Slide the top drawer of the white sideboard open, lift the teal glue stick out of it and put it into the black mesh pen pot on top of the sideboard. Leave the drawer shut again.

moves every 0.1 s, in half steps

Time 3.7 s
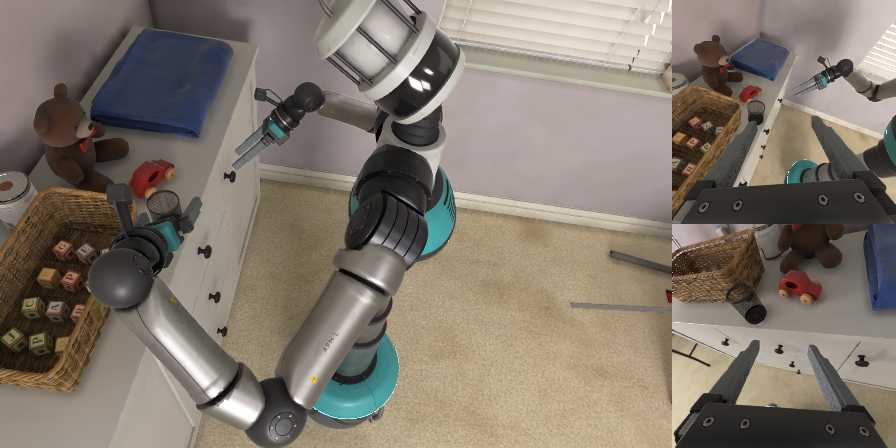C553 R456713454429565473494533594071e563694480 L445655370497553585593471522080e493666294

R491600457493508497500
R491600457493506497500
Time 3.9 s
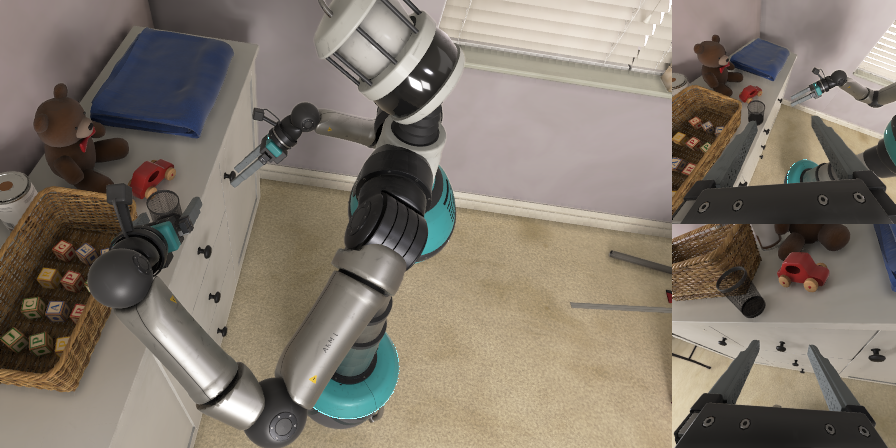C553 R455724449429565473497536593071e564699474 L445655370497553585593471522080e493666294

R491600457495506497495
R491600457495508497500
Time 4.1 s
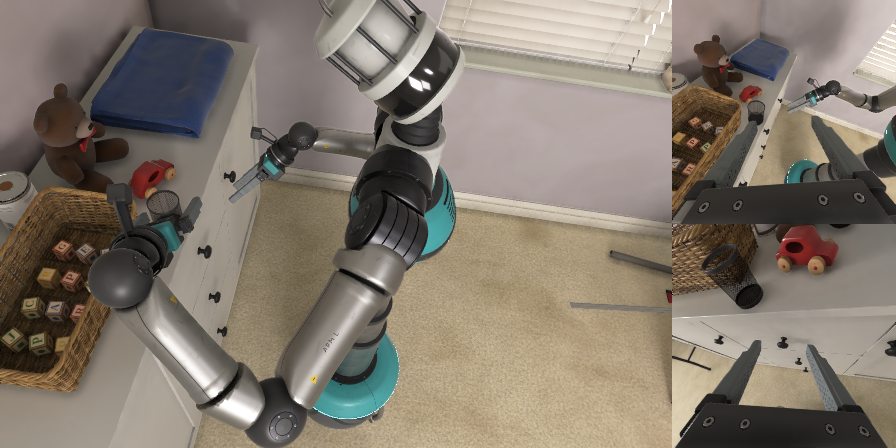C553 R454734445429566474500537593066e564702467 L445655370497553585593471522080e493666294

R491600455496508499500
R491600457494506499500
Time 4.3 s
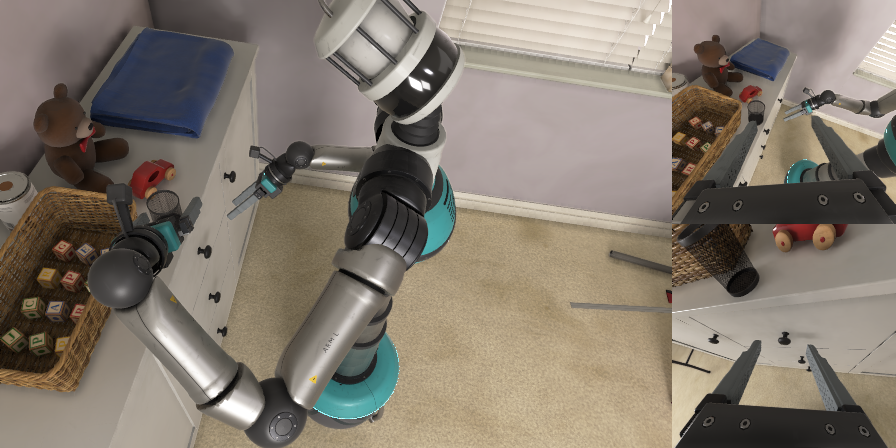C553 R453745440429565474503539592066e564704461 L445655370497553585593471522080e493666294

R491600457493506497495
R490598459495506497500
